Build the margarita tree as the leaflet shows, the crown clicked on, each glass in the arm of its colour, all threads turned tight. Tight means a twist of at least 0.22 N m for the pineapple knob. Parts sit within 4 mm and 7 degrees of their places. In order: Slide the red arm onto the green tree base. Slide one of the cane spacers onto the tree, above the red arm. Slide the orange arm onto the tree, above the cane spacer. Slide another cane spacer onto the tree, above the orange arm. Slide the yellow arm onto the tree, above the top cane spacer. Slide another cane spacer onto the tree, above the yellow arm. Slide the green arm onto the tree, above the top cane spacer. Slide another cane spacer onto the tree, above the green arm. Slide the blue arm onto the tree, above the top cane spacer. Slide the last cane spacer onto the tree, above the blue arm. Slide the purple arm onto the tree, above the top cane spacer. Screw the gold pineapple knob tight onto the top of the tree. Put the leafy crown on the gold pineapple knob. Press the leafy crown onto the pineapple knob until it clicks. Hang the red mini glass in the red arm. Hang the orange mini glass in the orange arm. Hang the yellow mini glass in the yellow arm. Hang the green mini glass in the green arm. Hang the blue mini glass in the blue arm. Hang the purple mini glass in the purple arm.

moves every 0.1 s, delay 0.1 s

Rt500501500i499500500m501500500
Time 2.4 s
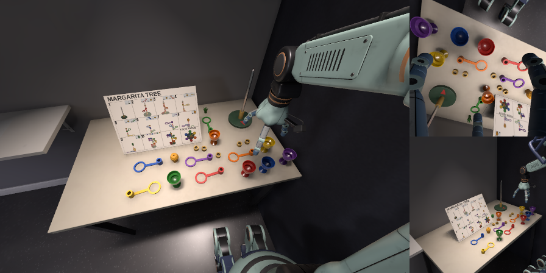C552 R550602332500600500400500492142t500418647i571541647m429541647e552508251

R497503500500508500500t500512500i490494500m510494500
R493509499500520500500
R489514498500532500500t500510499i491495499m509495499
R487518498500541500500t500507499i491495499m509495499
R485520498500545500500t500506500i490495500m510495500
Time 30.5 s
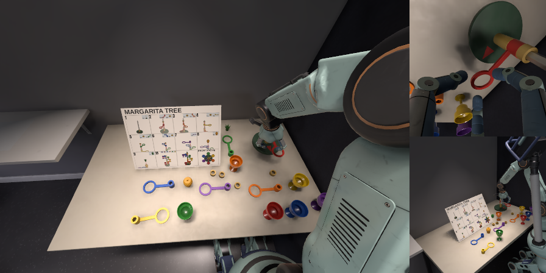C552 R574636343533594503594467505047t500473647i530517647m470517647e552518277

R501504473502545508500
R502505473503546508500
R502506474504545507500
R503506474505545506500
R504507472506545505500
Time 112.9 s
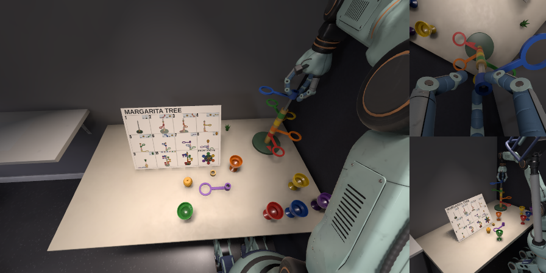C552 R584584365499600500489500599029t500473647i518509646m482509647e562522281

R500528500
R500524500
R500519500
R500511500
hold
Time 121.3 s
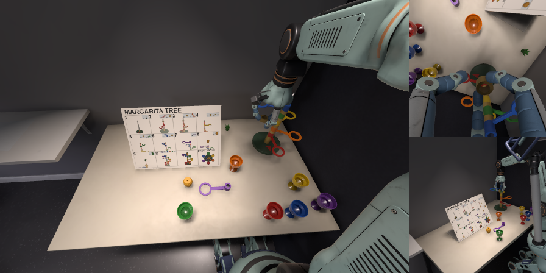C552 R558591346499600500506500600032t500473647i520511647m481512647e553511262

R538466525500505499500
R539469527500505499500
R538475527500504500500
R535481527500503500500
R526489523
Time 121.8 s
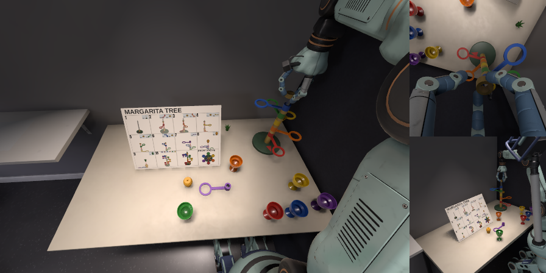C552 R578575360499600499513501599032t500473647i520511647m481512647e559518276

R517495516500501499500
R508499508
R503500503
hold
hold
R499505500501500500500
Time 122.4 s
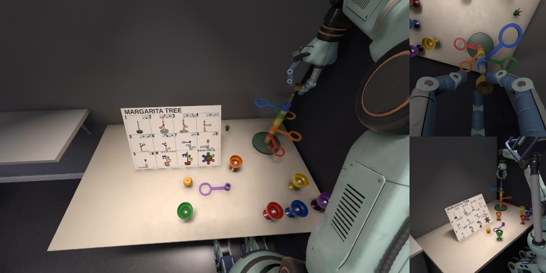C552 R583574365500600499514501599032t500473647i520511647m481512647e562522282

R499510500501501500500
R500512500
R500513500
R500515500
R500516500
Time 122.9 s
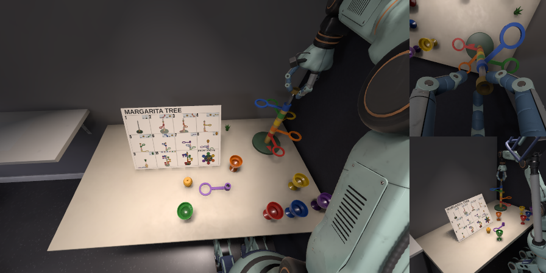C552 R583579365500600500515500599032t500473647i520511647m481512647e562521281

R500520500
R500523500
R500522500
R500519500
R500511500
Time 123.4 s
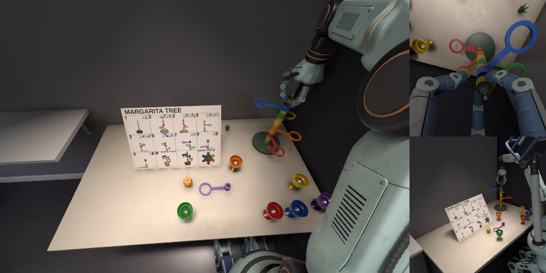C552 R583590365500600500515500599032t500473647i520511647m481512647e561521281

hold
R500500500
hold
Ri509505500m490506500
Ri513508500m488507499
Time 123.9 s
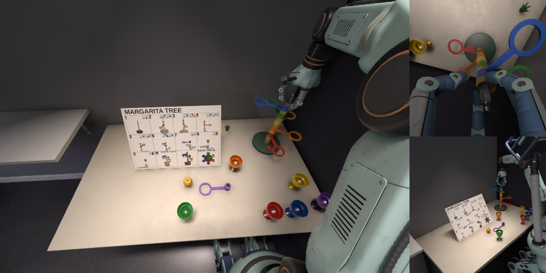C552 R583592365500600500515500599038t500473647i523513647m477514646e561521281

Ri513508500m488507499
Ri506504500m493503500
Ri500499500m499500501
Ri497498500m502498501
hold
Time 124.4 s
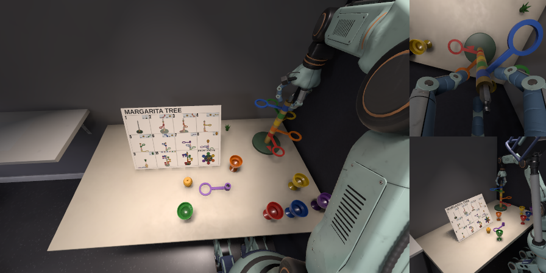C552 R583592365500600500515500599049t500473647i530517647m470518647e561521281

hold
hold
hold
R499496493
R497491485
R496489481
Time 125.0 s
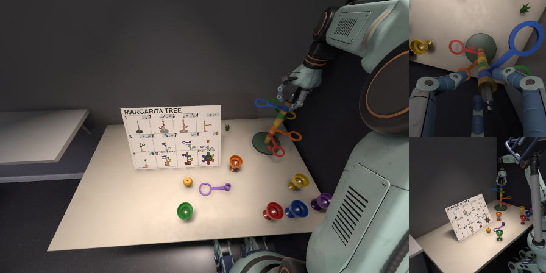C552 R582590362500600500515500599047t500473647i529517647m471517647e561519278

R495493482500502500500
R489502481500508500500
R481511478500515500500
R472521473500521500500
R466528469500525500500
